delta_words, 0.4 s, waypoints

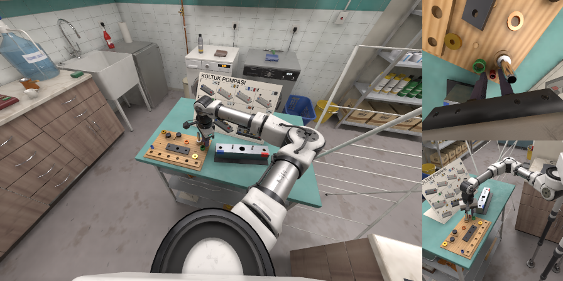R -29 555 478, 0 100 0, -43 0 90, 25. Camera 1466, 0 75 66, 100 0 0

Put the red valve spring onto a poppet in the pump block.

R right 0 close 25
